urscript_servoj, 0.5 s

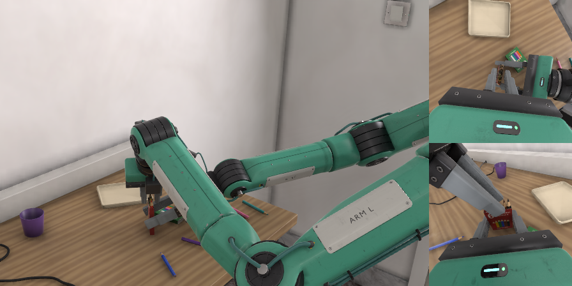R joints 55 -18 -72 45 -161 22 30, 712 340 835, 61 68 -41, 75 -67 0, 49. L joints 43 40 -28 85 -118 83 -22, 710 339 886, 35 -31 -89, -67 -75 0, 18. Torso joints 623. Camera 9 1065 1448, 54 -74 -39, -80 -60 4
servoj([0.9550, -0.3088, -1.2481, 0.7821, -2.8103, 0.3763, 0.5207]) # right
rq_move(142) # right
servoj([0.7424, 0.7023, -0.4923, 1.4903, -2.0665, 1.4486, -0.3801]) # left
rq_move(213) # left
set_torso([0.623])

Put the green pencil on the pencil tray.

servoj([0.9556, -0.3094, -1.2488, 0.7806, -2.8079, 0.3761, 0.5201]) # right
rq_move(151) # right
servoj([0.7431, 0.7014, -0.4925, 1.4885, -2.0651, 1.4490, -0.3801]) # left
rq_move(237) # left
